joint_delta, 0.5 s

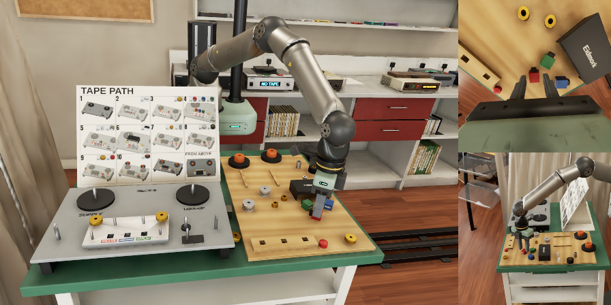R joints -30 59 -15 66 15 57 138, 656 247 41, 0 0 -100, -82 57 0, 35. Torso joints 577. Base. Camera 1233 -111 509, -88 17 -45, 16 99 5

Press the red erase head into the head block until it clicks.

R502517502496503487500500 B500500500
